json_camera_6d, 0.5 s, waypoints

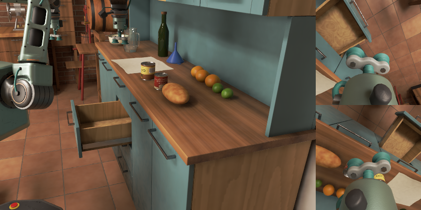R -160 -262 1182, -2 92 39, -90 -18 39, 40. L -542 -349 1487, -2 92 39, -90 -18 39, 40. Camera 1319, 2 -92 -39
{"right": {"position": [-0.160, -0.262, 1.182], "rotation": [-0.426, 0.347, -0.835, -0.904, -0.182, 0.386], "gripper": 0.040}, "left": {"position": [-0.542, -0.349, 1.487], "rotation": [-0.426, 0.348, -0.835, -0.904, -0.183, 0.386], "gripper": 0.040}}

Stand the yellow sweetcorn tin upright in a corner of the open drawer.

{"right": {"position": [-0.068, -0.263, 1.357], "rotation": [-0.658, 0.282, -0.698, -0.753, -0.266, 0.602], "gripper": 0.040}, "left": {"position": [-0.543, -0.349, 1.488], "rotation": [-0.426, 0.347, -0.835, -0.905, -0.182, 0.386], "gripper": 0.040}}
